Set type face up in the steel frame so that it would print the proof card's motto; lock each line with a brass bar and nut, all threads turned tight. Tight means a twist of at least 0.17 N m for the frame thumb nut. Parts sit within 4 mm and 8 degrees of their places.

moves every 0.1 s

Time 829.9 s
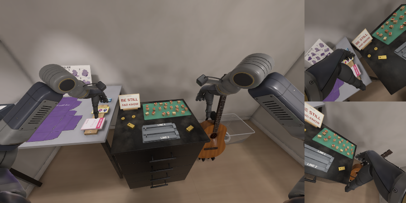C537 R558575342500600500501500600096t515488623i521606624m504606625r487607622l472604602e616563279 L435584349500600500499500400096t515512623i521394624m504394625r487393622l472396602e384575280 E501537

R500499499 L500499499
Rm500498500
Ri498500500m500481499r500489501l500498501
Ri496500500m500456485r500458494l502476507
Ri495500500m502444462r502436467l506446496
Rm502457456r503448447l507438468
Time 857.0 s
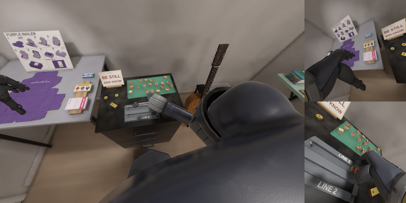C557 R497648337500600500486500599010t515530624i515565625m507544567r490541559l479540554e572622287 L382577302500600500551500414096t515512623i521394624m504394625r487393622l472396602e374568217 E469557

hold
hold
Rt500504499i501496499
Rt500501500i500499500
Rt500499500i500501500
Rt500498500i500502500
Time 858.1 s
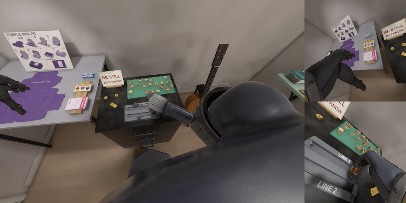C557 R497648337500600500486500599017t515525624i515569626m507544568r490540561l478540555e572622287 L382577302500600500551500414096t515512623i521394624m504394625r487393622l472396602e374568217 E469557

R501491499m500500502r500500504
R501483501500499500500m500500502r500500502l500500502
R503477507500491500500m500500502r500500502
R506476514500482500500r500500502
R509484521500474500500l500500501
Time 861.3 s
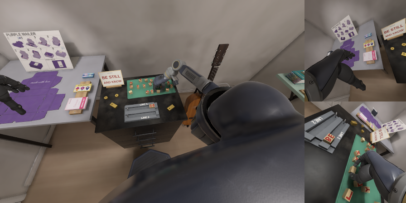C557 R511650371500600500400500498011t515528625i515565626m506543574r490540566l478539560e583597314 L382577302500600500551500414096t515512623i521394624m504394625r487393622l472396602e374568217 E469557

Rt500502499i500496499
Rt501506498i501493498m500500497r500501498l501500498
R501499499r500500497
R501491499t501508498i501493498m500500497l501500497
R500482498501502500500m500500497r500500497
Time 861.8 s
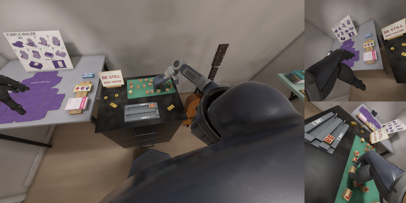C557 R511647371500600500400500498010t515529624i515564626m506544571r490540563l479540557e584597314 L382577302500600500551500414096t515512623i521394624m504394625r487393622l472396602e374568217 E469557

R497472493501508500500m500500497r500500497l500500498
R493468487500515500500e513492493
R489477479500523500500m500500497r500501498l500500498e515497485
R486490472500531500500
R484497469500534500500
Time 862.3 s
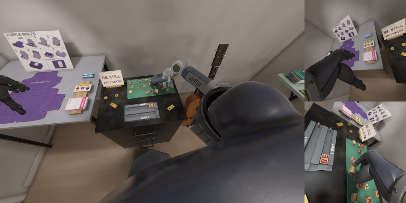C557 R506637361501600500408501539010t515529624i515564626m506544567r490541560l479540555e590596308 L382577302500600500551500414096t515512623i521394624m504394625r487393622l472396602e374568217 E469557

R483499469499535501500r500501499l500501499
R483500470500535501500
R484501471500535500500
R484501471500535500500
R484501472500535500500
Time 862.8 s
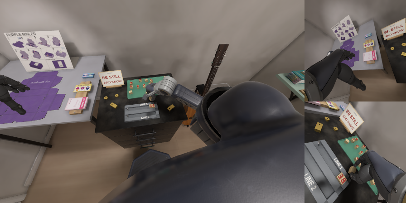C557 R496637345500600500450500587010t515529624i515564626m506544567r490542559l478541554e583610300 L382577302500600500551500414096t515512623i521394624m504394625r487393622l472396602e374568217 E469557

R487502475500531500500
R490505479500526499500
R493506485500518499500
R496506490500511499500
R499505495500506499500
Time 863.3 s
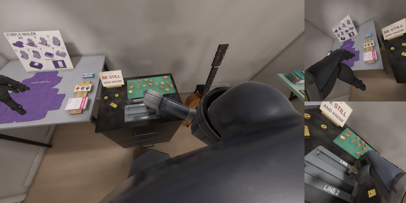C557 R492639336500600500485500599010t515529624i515564626m506544567r490542559l478541554e567621298 L382577302500600500551500414096t515512623i521394624m504394625r487393622l472396602e374568217 E469557

R500504498
hold
hold
hold
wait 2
R501506500500501500500
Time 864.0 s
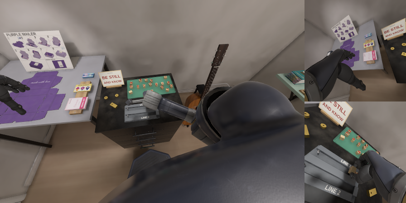C557 R491640336500600500486500599010t515529624i515564626m506544567r490542559l478541554e566621298 L382577302500600500551500414096t515512623i521394624m504394625r487393622l472396602e374569217 E469557

R501511500
R502513500500501500500
R502512500
R502510499
R502507499
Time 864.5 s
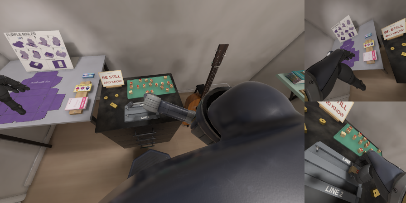C557 R492647337501600500487500599009t515529624i515564626m506544567r490542559l478541554e568621295 L382577302500600500551500414096t515512623i521394624m504394625r487393622l472396602e374568217 E469557

R502504500
R502502500
hold
hold
hold
Rt500503499i501496499
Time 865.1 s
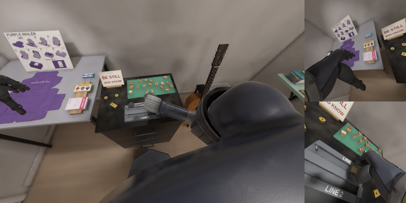C557 R492648337500600500487500599010t515529624i515564626m506544567r490542559l478541554e569621295 L382577302500600500551500414096t515512623i521394624m504394625r487393622l472396602e374568217 E469557

Rt500501500i500499500
Rt500498500i500502500
Rt500497500i500503500
Rt500496500i500504500
Ri500504500
